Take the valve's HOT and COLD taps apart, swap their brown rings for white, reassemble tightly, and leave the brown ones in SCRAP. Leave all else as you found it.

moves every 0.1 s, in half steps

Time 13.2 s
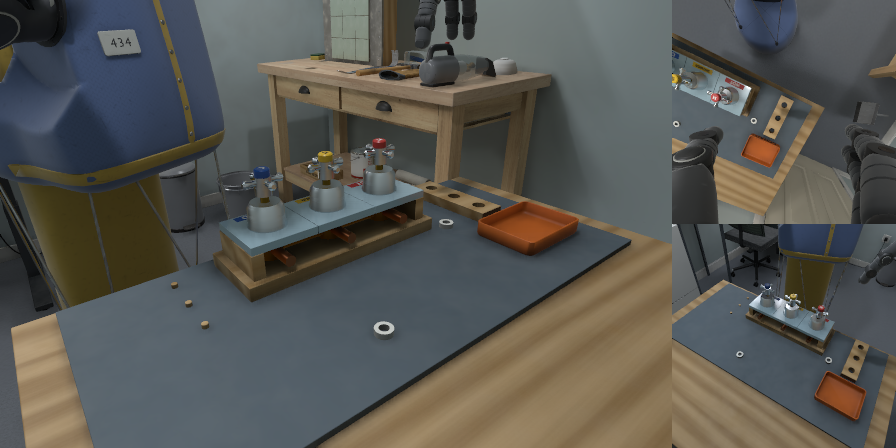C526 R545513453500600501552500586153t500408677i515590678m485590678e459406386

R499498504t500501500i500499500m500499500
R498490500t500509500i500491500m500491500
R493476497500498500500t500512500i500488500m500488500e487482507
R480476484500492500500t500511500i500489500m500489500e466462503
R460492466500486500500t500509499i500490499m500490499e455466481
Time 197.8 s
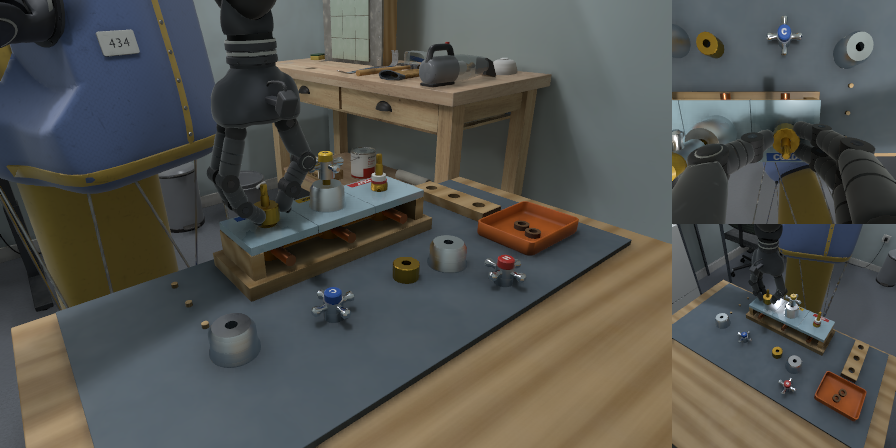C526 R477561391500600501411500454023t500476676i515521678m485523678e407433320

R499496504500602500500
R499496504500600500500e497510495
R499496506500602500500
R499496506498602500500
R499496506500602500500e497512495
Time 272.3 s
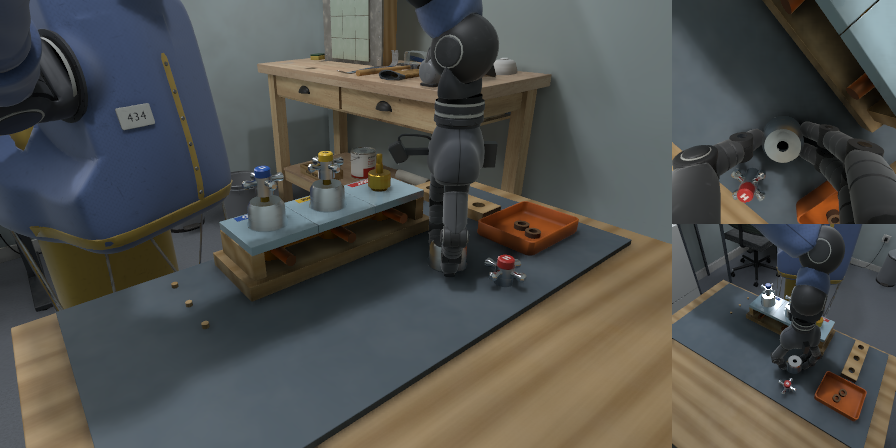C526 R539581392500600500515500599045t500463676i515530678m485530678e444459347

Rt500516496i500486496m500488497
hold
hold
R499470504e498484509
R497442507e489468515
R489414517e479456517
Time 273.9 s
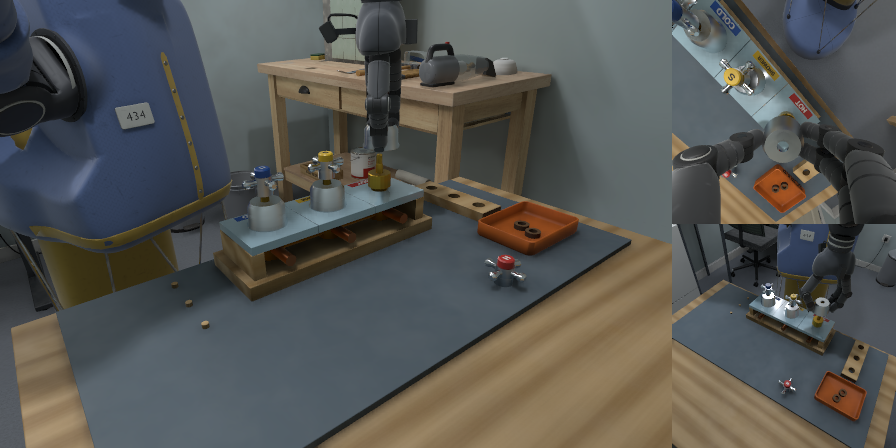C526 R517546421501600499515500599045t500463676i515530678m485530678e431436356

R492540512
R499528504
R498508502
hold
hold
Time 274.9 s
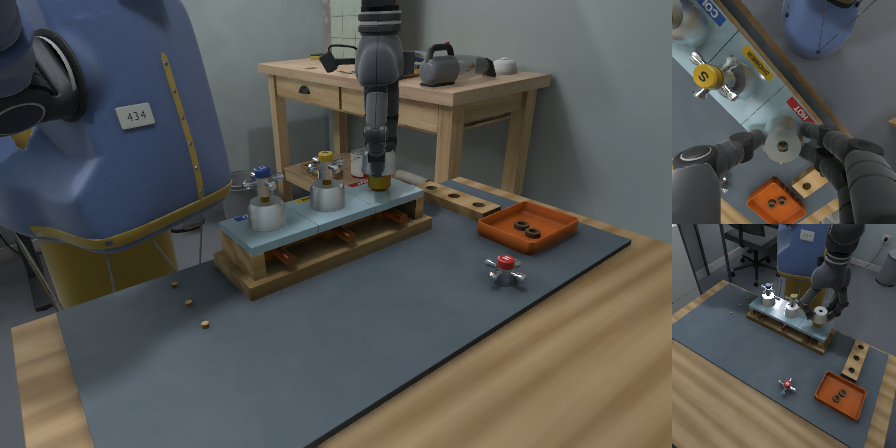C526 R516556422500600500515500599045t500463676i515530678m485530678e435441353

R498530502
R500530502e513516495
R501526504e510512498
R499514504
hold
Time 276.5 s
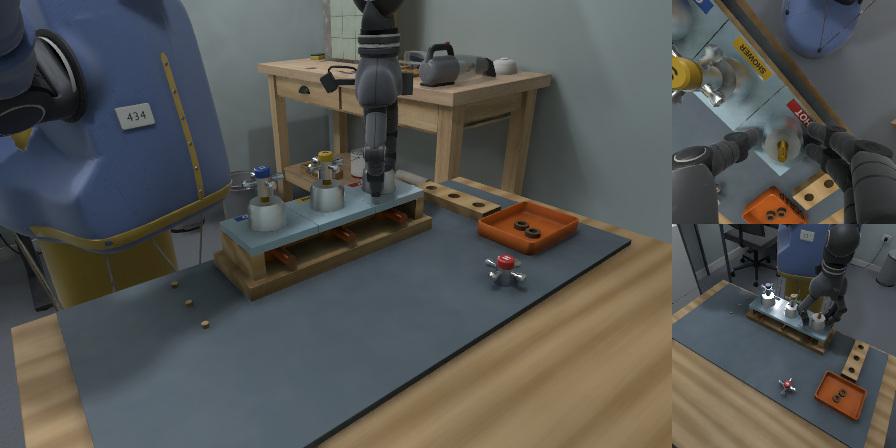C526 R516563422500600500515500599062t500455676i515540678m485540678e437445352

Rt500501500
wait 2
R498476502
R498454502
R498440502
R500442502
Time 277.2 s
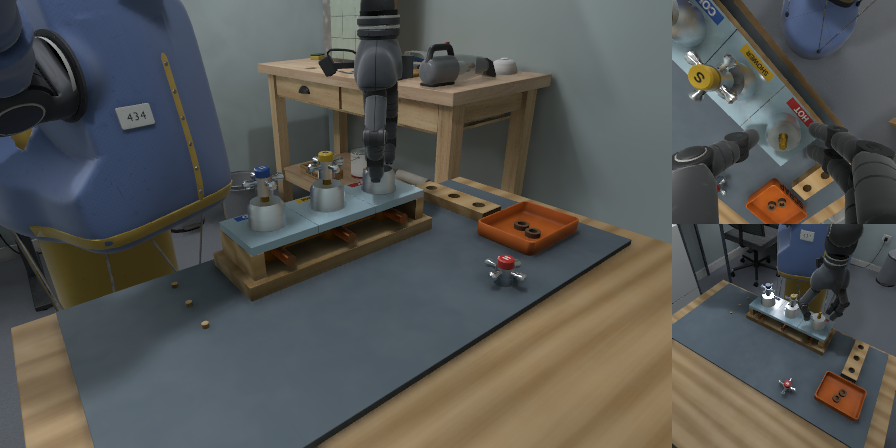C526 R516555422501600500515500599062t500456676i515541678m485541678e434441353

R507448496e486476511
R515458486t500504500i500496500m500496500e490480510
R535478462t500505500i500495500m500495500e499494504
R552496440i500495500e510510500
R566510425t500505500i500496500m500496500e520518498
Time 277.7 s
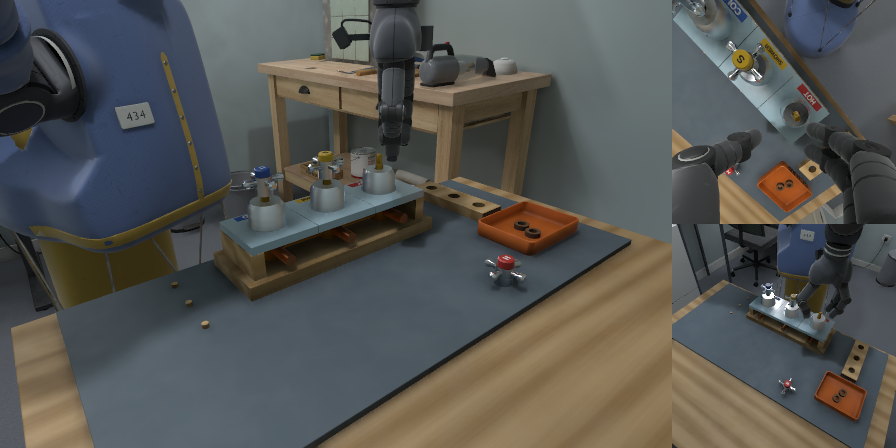C526 R523547415500600500515500599055t500460676i515537678m485537678e433438355

R569518422t500502500m500498500e526522498
R570524424t500508499i500494499m500494499e531526500
R568528424t500502500i500498500m500499500e535530501
R566536425t500507499i500494499m500495499e537534500
R564544427t500498501i500502501m500502501e541538501
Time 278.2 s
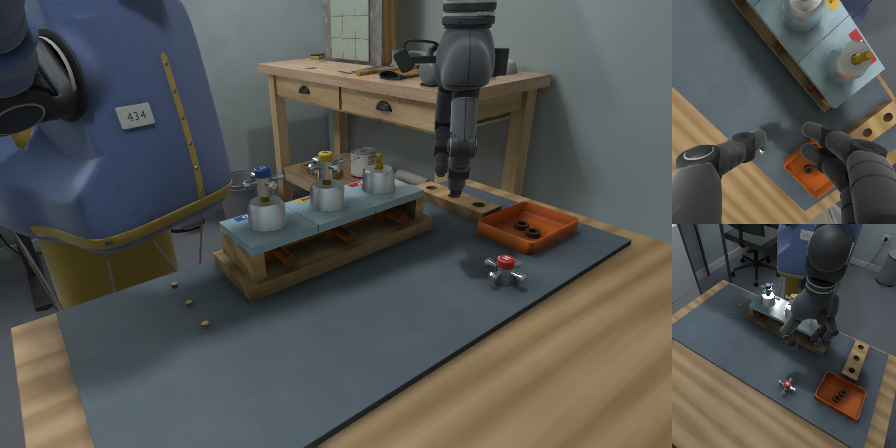C526 R542554394499600501515499599044t500466676i515532678m485533678e440444355

R561552432i500502500
R554560437
R539564455498500498500t500498500m500501500
R523560475
R510536492
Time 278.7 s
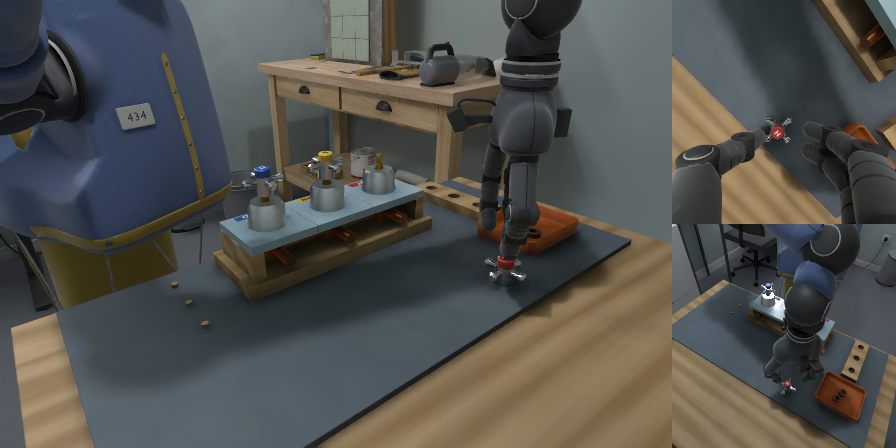C526 R554570380499600501515499599048t500464677i515534678m485534678e450455355

R502512500
hold
hold
R500504502
R500512502
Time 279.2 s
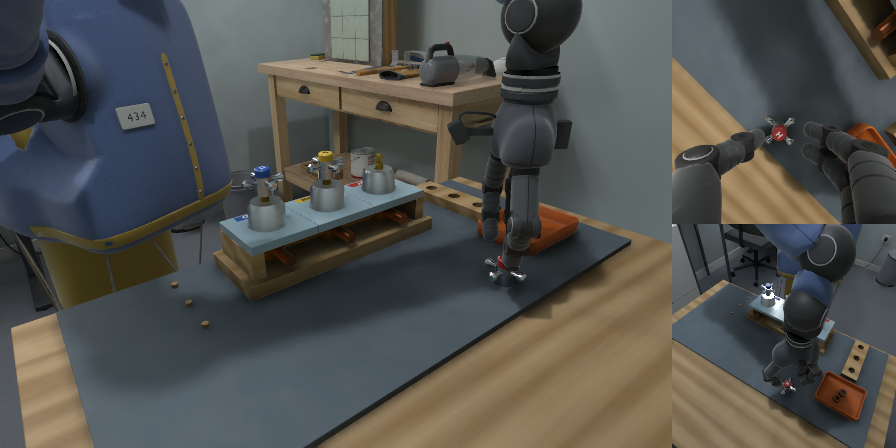C526 R555572379500600500515500599048t500464677i515534678m485534678e450457354

R500524502e510514498
R498534502
R499532504
R498524502
R500510502
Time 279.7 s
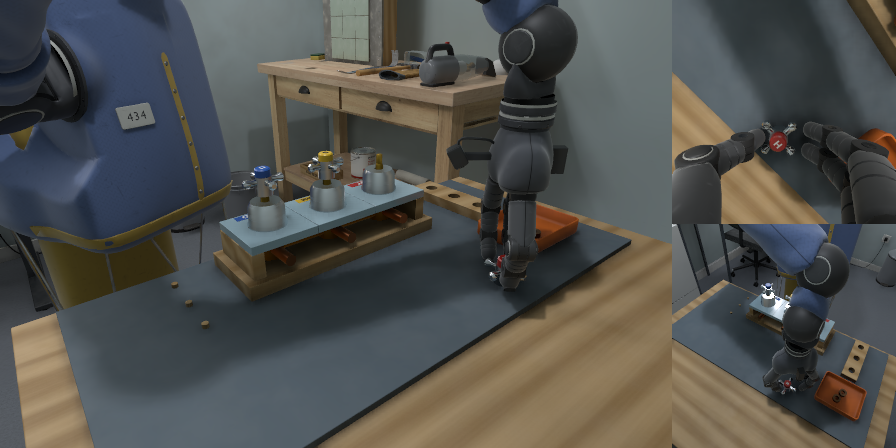C526 R555580379500600500515500599048t500464677i515534678m485534678e452460353

R498502502
hold
Rt500505500i500495500m500495500
hold
Rt500505500m500495500
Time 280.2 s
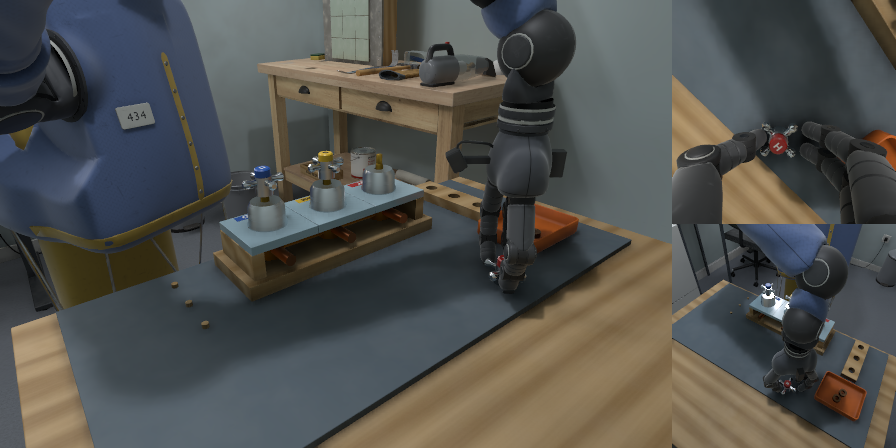C526 R555580379500600500515500599042t500467677i515531678m485531678e452461352

Rt500505500i500495500m500495500
Rt500505500i500495500m500495500
Rt500505500m500495500
Rt500499500i500495500m500495500
Rt500503499i500499499m500498499
Rt500507498i500496499m500496499
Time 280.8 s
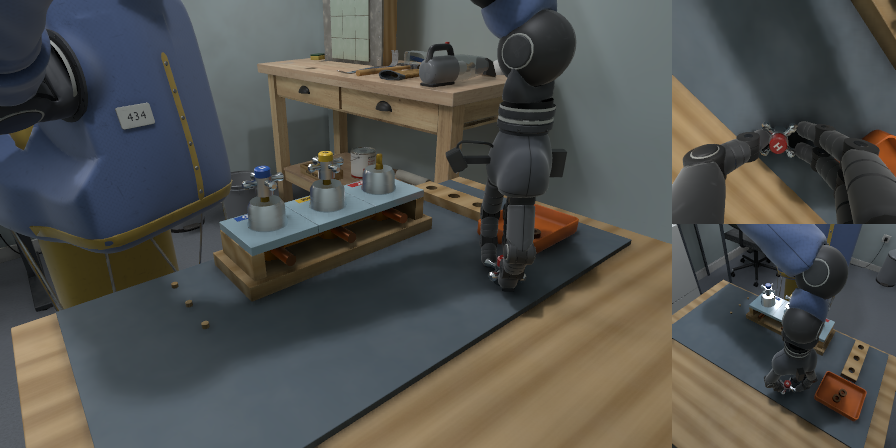C526 R555580380500600500515500599033t500470677i515526678m485525678e452461353

Rt500512496i500495498m500495498
Ri500494498m500494498
Ri500493498m500493498
Ri500492498m500492498
hold
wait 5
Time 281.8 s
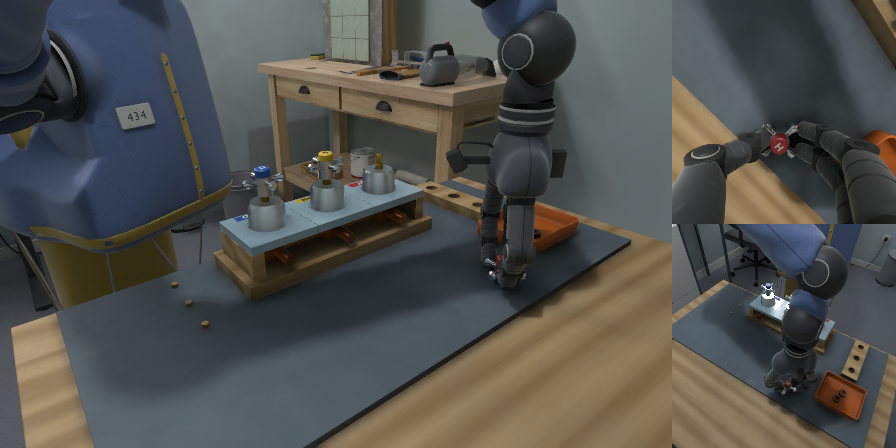C526 R555580379500600500515500599031t500473676i515526678m485526678e452461352

R499468504
R494438510
R479414527e477454515
R465408546e470448515
R452412561e466450511
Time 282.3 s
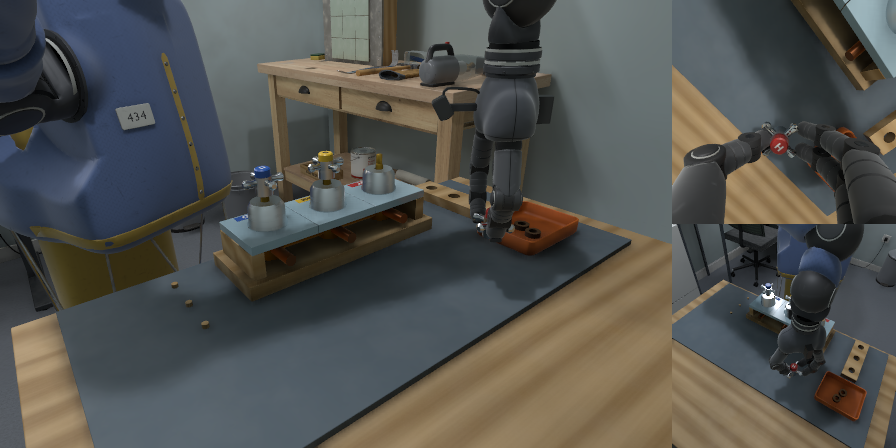C526 R549563386501600500515500599031t500473676i515526678m485526678e446452355

R443424569e464456506
R437438577e466462503
R434444582e468466503
R432452584e470472504
R431456587e472474504
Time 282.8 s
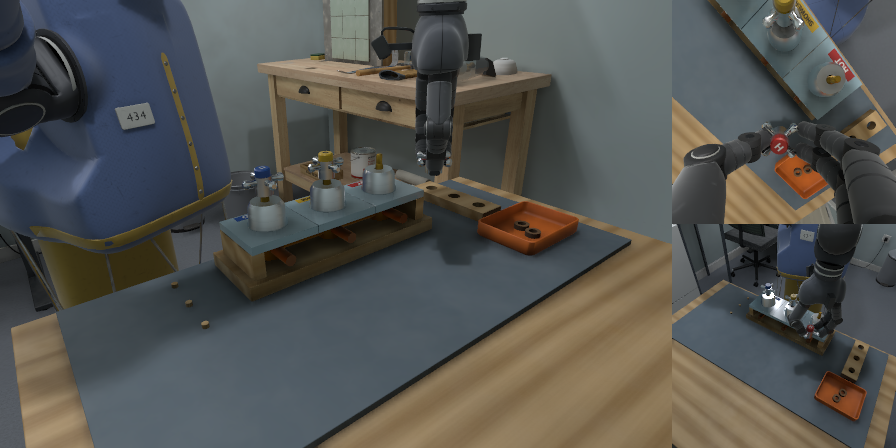C526 R532548405501600499515500599031t500473676i515526678m485526678e436440356

R429464589e476478503
R429472587e482482502
R440488574e490492500
R455500557e498500498
R474506532
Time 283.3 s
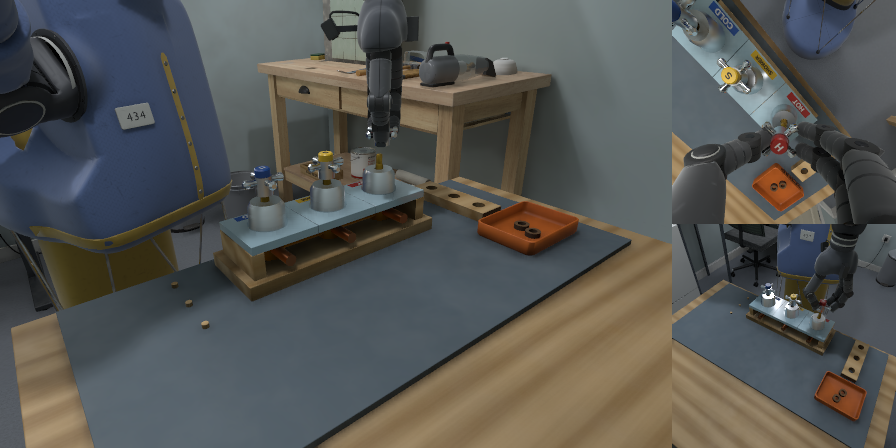C526 R517545423501600499515501599031t500473676i515526678m485526678e431436357

R491502514
hold
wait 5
R499498504
hold
hold
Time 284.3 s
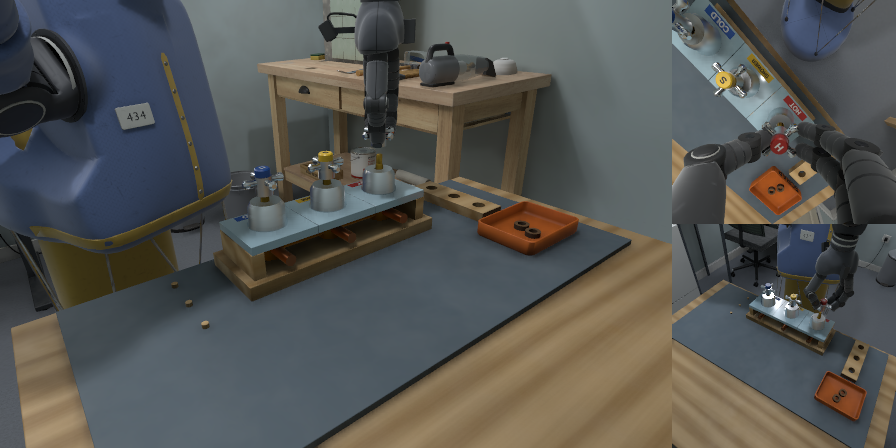C526 R517545424500600500515500599031t500473676i515526678m485526678e432436356

hold
R500504502
R502510500
R502514500
R500512502
R499508504
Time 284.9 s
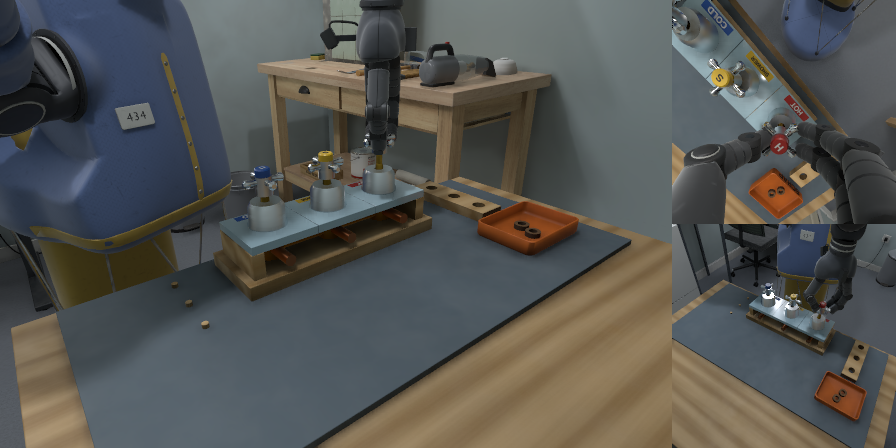C526 R517548423500600500515500599031t500473676i515526678m485526678e433438356

hold
hold
hold
R500502502
R500506502
R498510502
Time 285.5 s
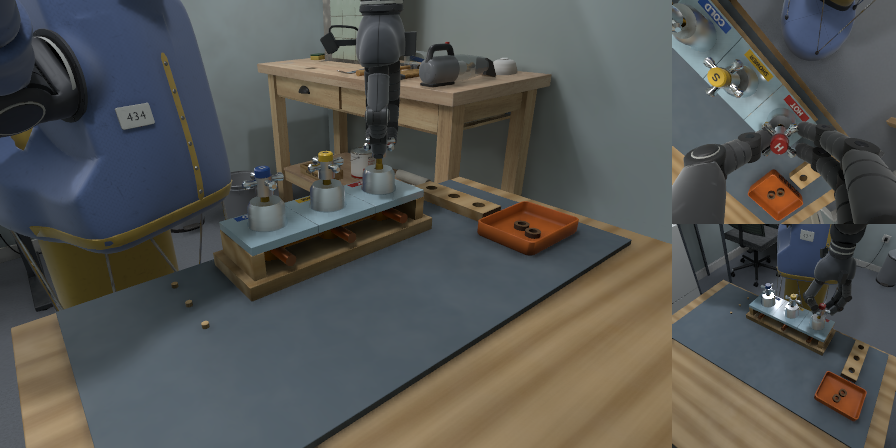C526 R517549423500600500515500599031t500473676i515526678m485526678e434439355

R498510502
R498506502
hold
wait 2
Rt500507498i500494498m500494498
Rt500502500i500498500m500498500
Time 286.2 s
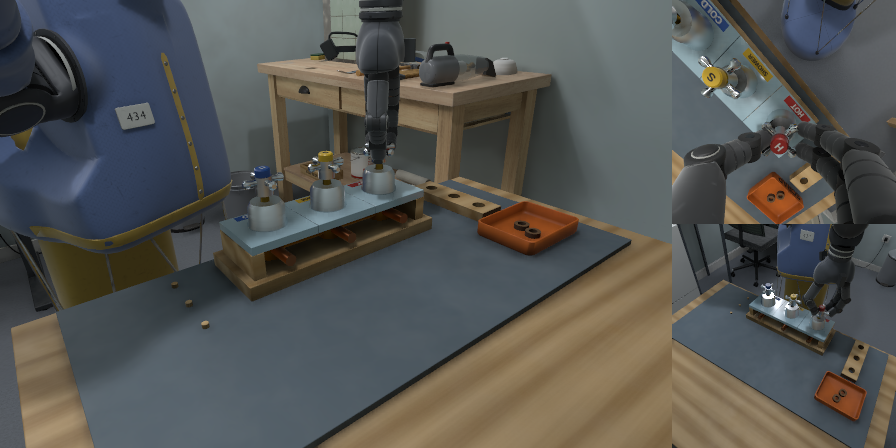C526 R517551423500600500515500599031t500473676i515526678m485526678e434440355

Rt500499500i500501500m500501500
Rt500498500i500502500m500502500
Rt500497500i500504500m500504500
Rt500496500i500504500m500504500
Rt500495500i500505500m500506500
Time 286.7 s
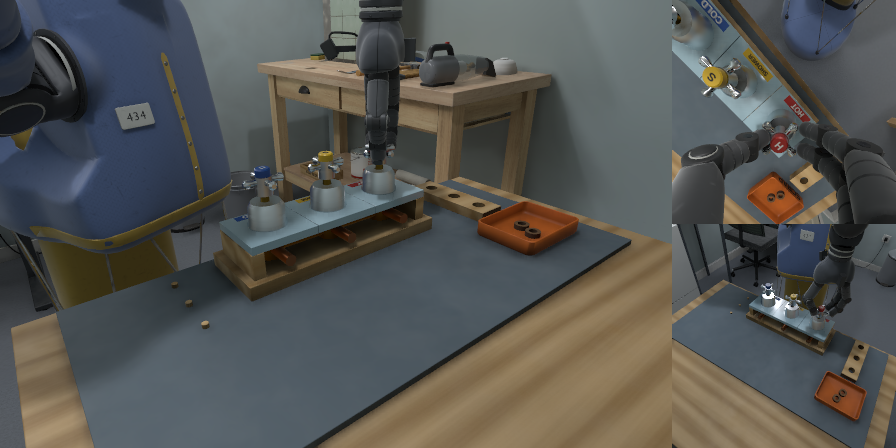C526 R517551423500600500515500599038t500469677i515529678m485529678e434439355

Ri500504500m500504500
hold
hold
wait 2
R501472504
R500446502t500496500i500504500m500504500e482474512
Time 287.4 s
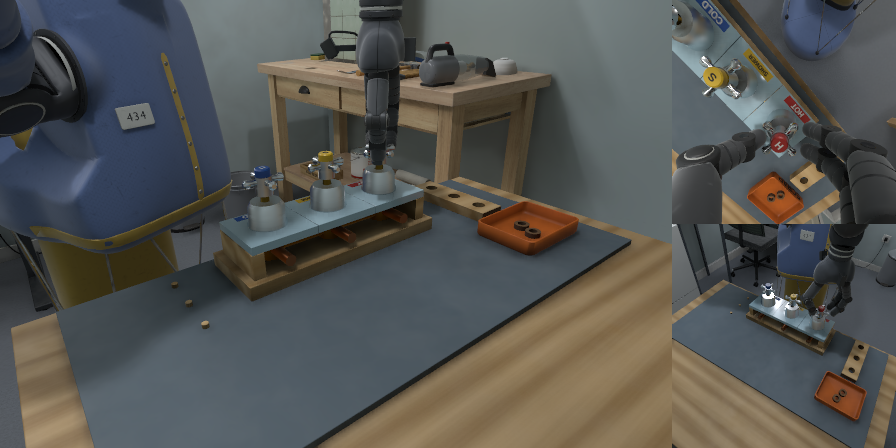C526 R517550423500600500515500599046t500465677i515533678m485533678e434439355

R503422497t500488500i500512500m500513500e473462518
R507414492t500480500i500520500m500520500e464446532
R513410485t500476500i500524500m500524500e459436546
R516412478t500483500e466444542
R516426478e478462529
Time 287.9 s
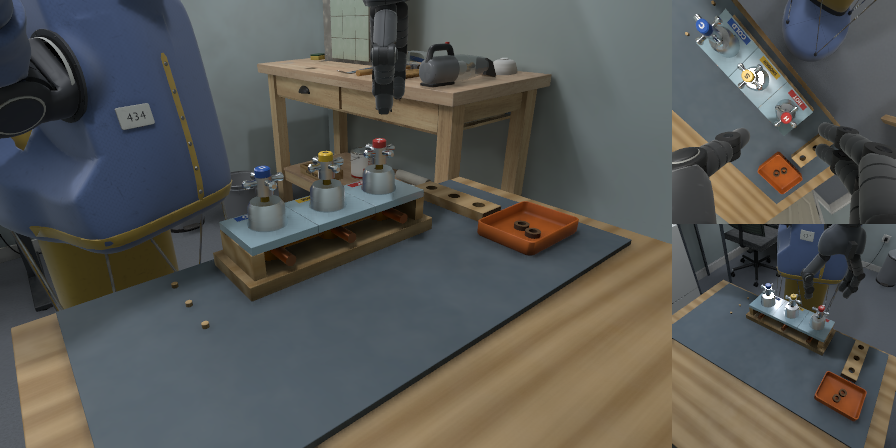C526 R519528420500600500515500599094t500441677i515557678m485557679e424425364

R513446483e482468529
R509470492e489478523
hold
hold
hold
